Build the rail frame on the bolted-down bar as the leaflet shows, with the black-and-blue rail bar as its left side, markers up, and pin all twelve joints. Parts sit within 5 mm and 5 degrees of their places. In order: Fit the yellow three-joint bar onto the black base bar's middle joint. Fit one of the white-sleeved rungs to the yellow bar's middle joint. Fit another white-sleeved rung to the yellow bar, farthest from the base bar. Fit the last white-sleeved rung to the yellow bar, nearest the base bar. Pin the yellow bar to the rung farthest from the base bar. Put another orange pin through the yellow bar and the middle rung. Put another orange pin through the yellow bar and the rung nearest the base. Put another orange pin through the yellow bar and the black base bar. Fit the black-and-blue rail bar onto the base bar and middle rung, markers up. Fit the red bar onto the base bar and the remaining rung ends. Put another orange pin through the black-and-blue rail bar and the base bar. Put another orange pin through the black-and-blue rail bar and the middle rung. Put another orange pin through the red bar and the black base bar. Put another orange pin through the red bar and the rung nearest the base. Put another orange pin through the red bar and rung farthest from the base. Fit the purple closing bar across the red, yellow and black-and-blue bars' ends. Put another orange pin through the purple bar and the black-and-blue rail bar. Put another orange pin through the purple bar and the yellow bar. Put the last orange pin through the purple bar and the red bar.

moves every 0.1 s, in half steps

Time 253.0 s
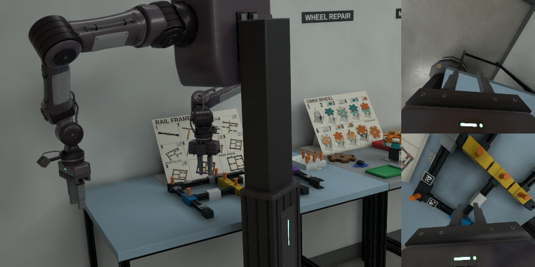C512 R499626661500600500593500463025e562535698 L403613559500600500436500577044e419495504

R573502572500504500500
R573502572500504500500
R574502574500504500500
R575500572500504500500
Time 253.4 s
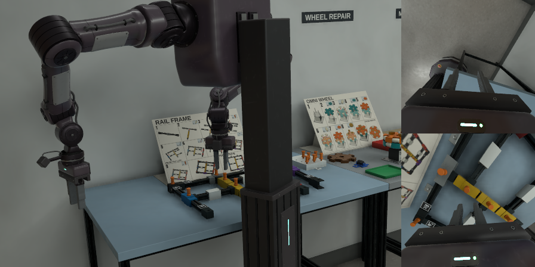C512 R515626677500600500592500460025e578520701 L403613559500600500436500577044e419495504

R573500572500504500500
R573502572500504500500
R573502572500504500500
R576500573500504500500
